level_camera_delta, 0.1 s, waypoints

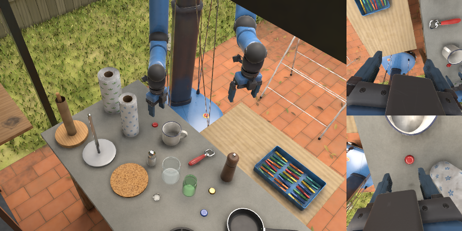R -36 1088 942, 0 100 -4, -63 -3 -78, 60. L 320 906 871, 0 100 0, -96 0 -28, 94. Base. Camera 1182, 3 77 64, 100 -4 0

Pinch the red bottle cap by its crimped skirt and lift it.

R498518495502500500500 L500500500 B500500500
